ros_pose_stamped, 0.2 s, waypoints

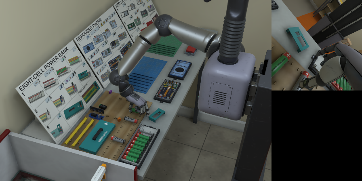R 399 -47 52, 1 0 -100, -100 0 -1, 49, tips 12 -3 104, 13 81 105, 5 36 62, -8 34 55. Base. Camera -64 1010 1065, 33 -72 -61, -92 -40 -1
pose: {position: {x: 0.3986, y: -0.0470, z: 0.0520}, orientation: {x: -0.708, y: 0.706, z: -0.002, w: 0.004}}
gripper: {position: 0.0487}
thumb: {thumb_x: 0.0121, thumb_y: -0.0026, thumb_z: 0.1044}
index: {index_x: 0.0126, index_y: 0.0811, index_z: 0.1052}
middle: {middle_x: 0.0051, middle_y: 0.0363, middle_z: 0.0622}
ring: {ring_x: -0.0082, ring_y: 0.0339, ring_z: 0.0553}
base: {forward: 0.0000, left: 0.0000, turn_left: 0.000}

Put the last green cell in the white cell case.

pose: {position: {x: 0.4313, y: -0.0991, z: 0.0375}, orientation: {x: -0.710, y: 0.704, z: -0.001, w: -0.001}}
gripper: {position: 0.0491}
thumb: {thumb_x: 0.0122, thumb_y: -0.0014, thumb_z: 0.1044}
index: {index_x: 0.0123, index_y: 0.0819, index_z: 0.1052}
middle: {middle_x: 0.0051, middle_y: 0.0364, middle_z: 0.0623}
ring: {ring_x: -0.0082, ring_y: 0.0338, ring_z: 0.0548}
base: {forward: 0.0008, left: -0.0001, turn_left: 0.000}
